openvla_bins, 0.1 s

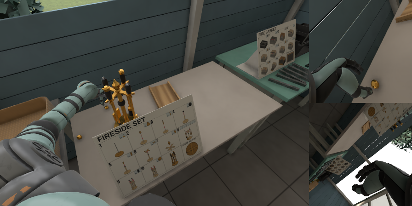R 614 205 297, 73 -51 45, -68 -48 55, 16, tips 13 25 105, 20 54 105, 6 53 105. L -308 -14 885, 4 68 73, 12 73 -68, 46, tips 13 -10 104, 20 -69 105, 6 -69 105. Base. Head 32 44. Camera 701, -4 -68 -74

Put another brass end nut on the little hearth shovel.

128 128 128 128 128 128 50 128 128 128 128 128 128 128 128 128 128 128 128 128 128 128 146 128 128 128 128 128 128 128 128 128 128 128 128 128 128
